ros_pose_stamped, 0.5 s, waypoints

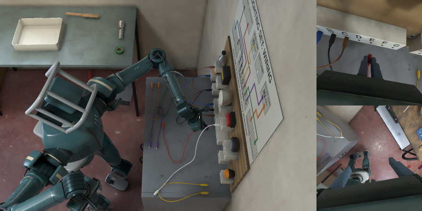R 323 -252 1340, 0 0 -100, 0 -100 0, 110. L 530 390 1013, 52 25 -82, 44 -90 1, 11. Base. Camera 671 -365 2421, -26 46 -85, 88 47 -1
right_pose: {position: {x: 0.3227, y: -0.2515, z: 1.3395}, orientation: {x: -1.000, y: 0.000, z: 0.000, w: 0.000}}
right_gripper: {position: 0.1100}
left_pose: {position: {x: 0.5300, y: 0.3896, z: 1.0134}, orientation: {x: -0.929, y: -0.219, z: -0.293, w: 0.064}}
left_gripper: {position: 0.0107}
base: {forward: 0.0000, left: 0.0000, turn_left: 0.000}

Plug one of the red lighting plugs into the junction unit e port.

right_pose: {position: {x: 0.3224, y: -0.2516, z: 1.3395}, orientation: {x: -1.000, y: 0.000, z: 0.001, w: 0.000}}
left_pose: {position: {x: 0.5361, y: 0.3910, z: 1.0116}, orientation: {x: -0.928, y: -0.218, z: -0.294, w: 0.064}}
left_gripper: {position: 0.0000}
base: {forward: -0.0003, left: -0.0001, turn_left: 0.000}
